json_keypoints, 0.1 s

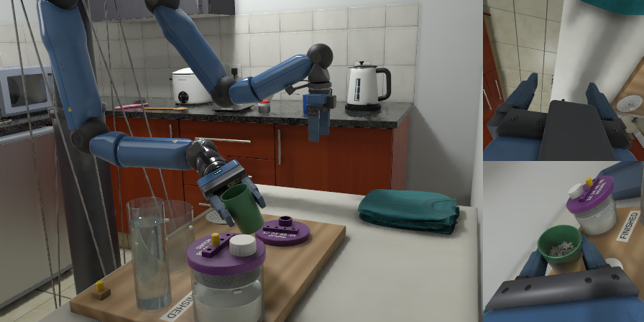R 617 -327 145, 75 -59 -28, -66 -64 -40, 60. L 596 230 185, 0 0 -100, 0 -100 0, 94. Base. Camera 996 -1082 456, -44 87 -25, 90 44 -4
{"right": {"points": [526.5, -255.8, 179.3, 643.1, -301.4, 161.3, 590.7, -352.6, 129.2]}, "left": {"points": [596.2, 229.6, 304.6, 596.3, 172.6, 184.6, 596.3, 286.6, 184.6]}, "base": [0.0, 0.0, 0.000]}

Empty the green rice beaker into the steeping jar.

{"right": {"points": [498.0, -250.0, 189.3, 612.7, -301.2, 178.4, 563.6, -344.5, 137.8]}, "left": {"points": [595.9, 229.6, 304.6, 596.1, 172.6, 184.6, 596.1, 286.6, 184.7]}, "base": [0.0, 0.1, 0.000]}
